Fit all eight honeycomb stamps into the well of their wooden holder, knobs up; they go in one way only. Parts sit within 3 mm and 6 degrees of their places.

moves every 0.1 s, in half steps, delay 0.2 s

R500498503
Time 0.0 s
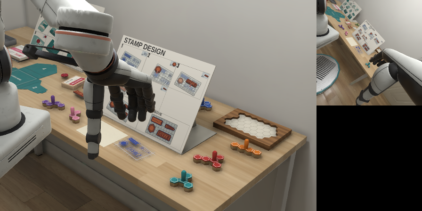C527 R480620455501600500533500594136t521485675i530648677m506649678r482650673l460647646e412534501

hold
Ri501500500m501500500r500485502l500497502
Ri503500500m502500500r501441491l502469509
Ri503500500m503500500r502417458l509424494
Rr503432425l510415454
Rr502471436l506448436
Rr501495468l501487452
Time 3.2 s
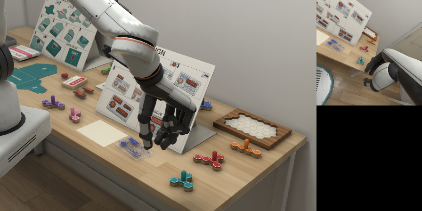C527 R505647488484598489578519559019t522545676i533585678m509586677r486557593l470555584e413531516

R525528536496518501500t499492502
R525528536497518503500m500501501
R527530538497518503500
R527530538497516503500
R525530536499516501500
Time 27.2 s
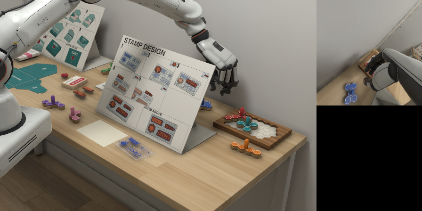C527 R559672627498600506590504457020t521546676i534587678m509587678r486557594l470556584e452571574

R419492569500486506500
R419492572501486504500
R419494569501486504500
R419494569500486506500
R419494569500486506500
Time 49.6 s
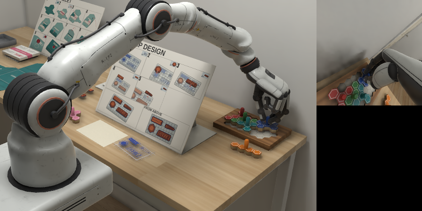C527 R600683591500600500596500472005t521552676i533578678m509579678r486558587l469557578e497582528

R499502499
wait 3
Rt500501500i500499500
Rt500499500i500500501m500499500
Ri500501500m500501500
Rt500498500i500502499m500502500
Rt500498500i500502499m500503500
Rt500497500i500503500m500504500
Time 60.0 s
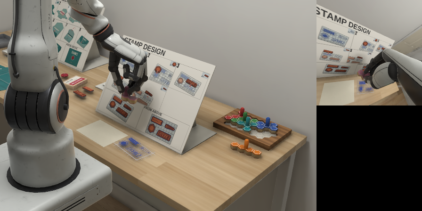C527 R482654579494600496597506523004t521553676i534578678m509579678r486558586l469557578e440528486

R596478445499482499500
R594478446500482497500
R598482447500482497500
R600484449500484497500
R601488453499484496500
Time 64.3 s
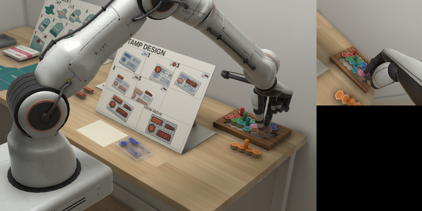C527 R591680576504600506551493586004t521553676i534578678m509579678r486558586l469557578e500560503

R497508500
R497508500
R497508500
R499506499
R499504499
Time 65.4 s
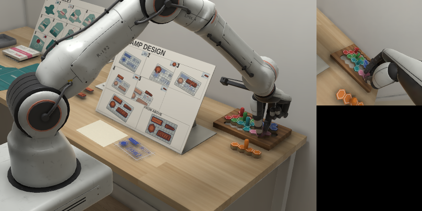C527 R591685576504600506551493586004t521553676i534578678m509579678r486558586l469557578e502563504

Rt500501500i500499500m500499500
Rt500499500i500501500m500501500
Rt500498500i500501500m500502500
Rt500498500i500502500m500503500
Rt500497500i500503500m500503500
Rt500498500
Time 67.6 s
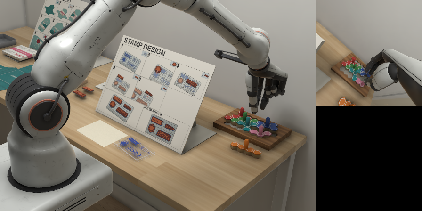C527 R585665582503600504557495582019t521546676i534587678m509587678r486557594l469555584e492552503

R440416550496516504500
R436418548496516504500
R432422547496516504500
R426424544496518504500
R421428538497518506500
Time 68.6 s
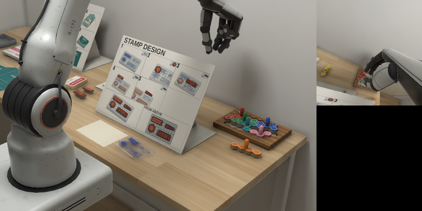C527 R548625606496600500581503559019t521546676i534587678m509587678r486557594l469555584e464537504

R389480512497522506500
R388490511497522506500
R388498511497522506500
R388510511496520504500
R389518510496520504500
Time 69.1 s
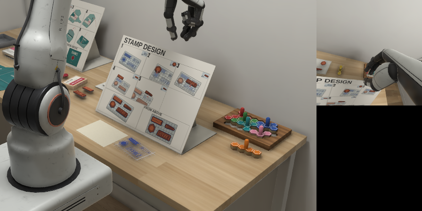C527 R522618610494600500590506542019t521546676i534587678m509587678r486557594l469555584e452533501

R391528511497522506500
R393534514497522506500
R396542514497520506500
R397546516497520506500
R397550516497522506500
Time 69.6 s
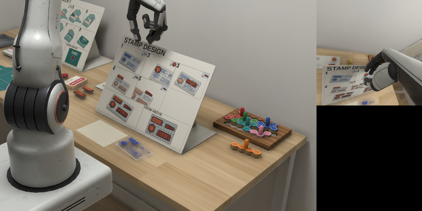C527 R490623614491600500598509520019t521546676i534587678m509587678r486557594l469555584e444533504

R403550516497522506500
R404552517498520504500
R404554517500520506500
R406554516500522506500
R404554517500522506500
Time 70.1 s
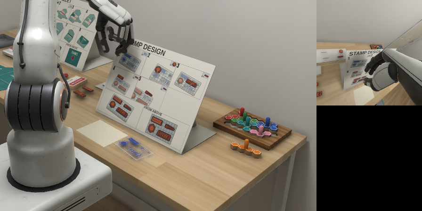C527 R463636619489599501599511499019t521546676i534587678m509587678r486557594l469555584e438538515

R406554519498520504500
R407554517498520504500
R406556516501522504500
R406556516501522504500
R407556517501520504500
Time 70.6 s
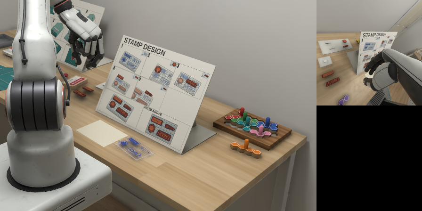C527 R437651625487599503597514479019t521546676i534587678m509587678r486557594l469555584e428548529

R410556518501520504500
R423554514501518504500
R439548510501514504500
R460542507501508504500
R477534505501504504500
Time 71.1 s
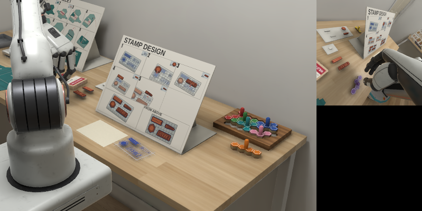C527 R414665630486599506591515462019t521546676i534587678m509587678r486557594l469555584e417564541

R490524501
R499512499
R503506497501500501500
hold
R500500497
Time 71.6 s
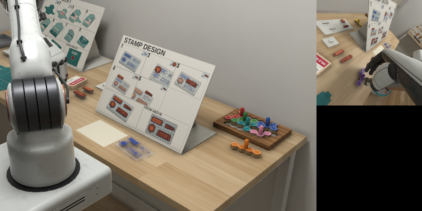C527 R406675632485599507588517456019t521546676i534587678m509587678r486557594l469555584e414570545

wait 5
R503498497
hold
R503498497
hold
hold
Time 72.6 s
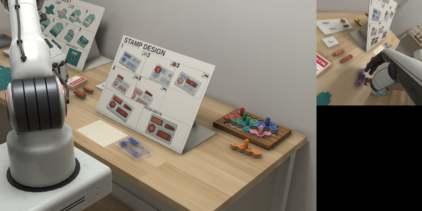C527 R406676632485599508588517456019t521546676i534587678m509587678r486557594l469555584e414570545

R502516496
R502534496
R502544496
R500540497t501502500i500497500m500497500
R500534497t501505500i500495500m500494500
R500522497i499495500
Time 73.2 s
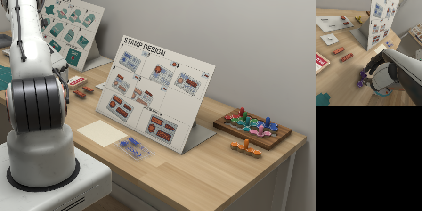C527 R407682631485599507588517456019t521546676i534587678m509587678r486557594l469555584e414573546

R501510499t500504500i499495500m500494499
R500500497t500503500i500495500m500494500
R500486497t500504500i500495500m500495500
R500472497t500501500i500499500m500500499
R501458499t500503499i499499499m500500499r500501498l501501498
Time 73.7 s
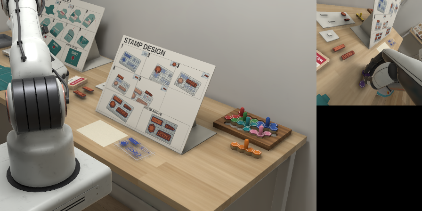C527 R407688631485599508588517456007t522551677i534580678m509579678r486557594l469555584e414575547

R501448499r500500496l501501497
R500452497r500500496l501501496
R500464497i500498499r500500496l500501497
R501480499l500501497
Rr499501497
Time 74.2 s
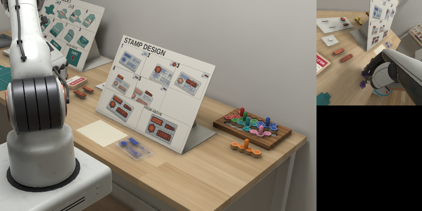C527 R407677631484598508588517456006t522552676i533580678m509579678r486557590l470556581e415570545

Rm500499499
hold
R502496496
R512486495
R524474491
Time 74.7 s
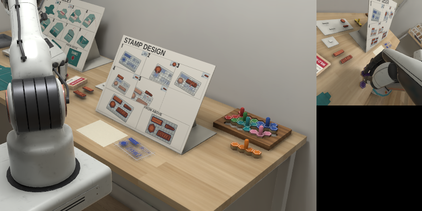C527 R407675631485599508588517456005t522552676i534579678m509578678r486558586l469557578e415570545

R540458488
R553448484499502499500
R569438483
R579434479497502497500
R583434478
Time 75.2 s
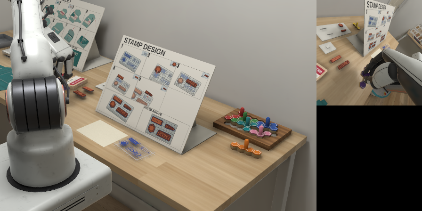C527 R415667629485599508588517455005t522552676i534579678m509578677r486558586l469557578e419563541

R583436478499502496500
R586438478
R590438477
R589440475497502497500
R587438477
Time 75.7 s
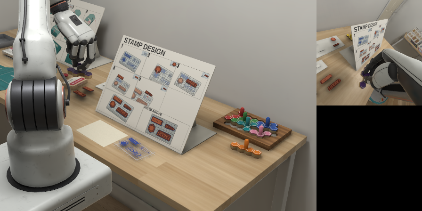C527 R437650624486599508588516454005t522552676i534579678m509578677r486558586l469557578e429551532

R587440477497502497500
R590440477499502496500
R587442477499502496500
R587442477499502496500
R589442478
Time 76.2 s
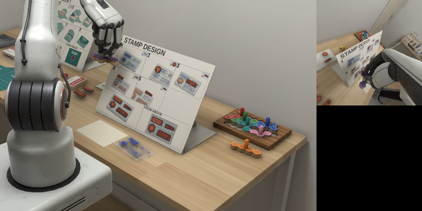C527 R461635618488599507587514453005t522552676i534579678m509578677r486558586l469557578e438544524

R589442478497502497500
R590446477
R591448478499502496500
R594452478
R598458480499502496500
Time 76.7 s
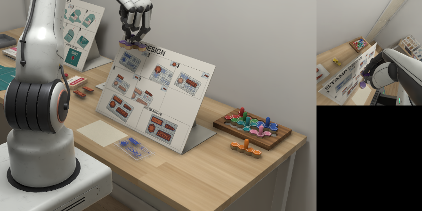C527 R483621613489599506587512452005t522552676i534579678m509578677r486558586l469557578e445541519

R600468481
R603476484t501503499
R605486485500500497500
R605498485
R604510486499502496500
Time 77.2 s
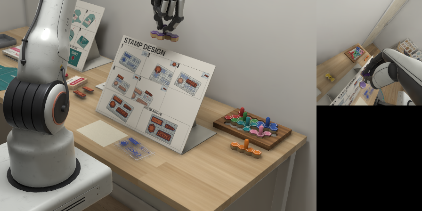C527 R512610608491599505586510451005t522552676i534579678m509578677r486558586l469557578e454542519

R603520484
R598532483
R596542480
R590550477500500497500
R586558475
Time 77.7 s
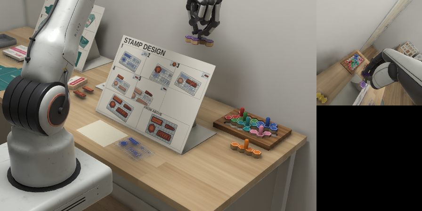C527 R540614605492600504586509450005t522552676i534579678m509578677r486558586l469557578e466549524

R579564474
R573568470500502497500
R569570469
R569574469499500496500
R568576467
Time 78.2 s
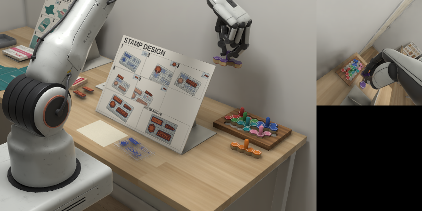C527 R562628599492600503586508450005t522552676i534579678m509578677r486558586l469557578e477557525

R565574470
R566576469
R566578469500500497500
R564580469
R558580471500500497500
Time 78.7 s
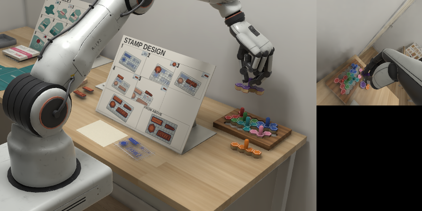C527 R583650590493600501586507449005t522552676i534579678m509578677r486558586l469557578e488566526

R539580480
R519572491
R504556499
R497542500
R497526500
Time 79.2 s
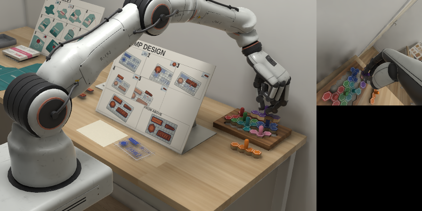C527 R595670584493600500586506449005t522552676i534579678m509578677r486558586l469557578e497579527

R497516500
R497506500
R497502500
R499498499
hold
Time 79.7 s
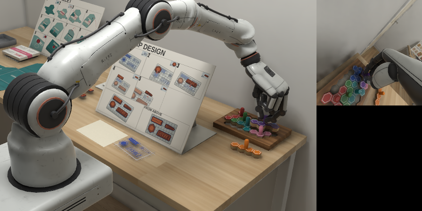C527 R596679584494600500586505449005t522552676i534579678m509578677r486558586l469557578e497581528

hold
hold
hold
R496498498
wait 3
R497500497502502496500
R496504496502502493500
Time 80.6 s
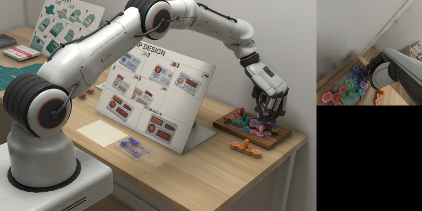C527 R596679584494600500586505449005t522552676i534579678m509578677r486558586l469557578e497581528

R494508497
R496514498501500499500
R499514499
R499510499
R499508499500502500500
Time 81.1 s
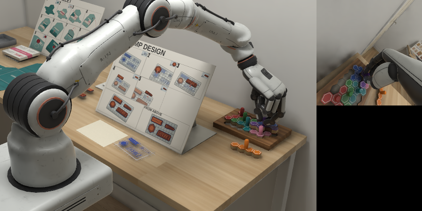C527 R595681584497600502586503449005t522552676i534579678m509578677r486558586l469557578e496580528

R499508499
R499506499
R499504499
R499502499
R499502499
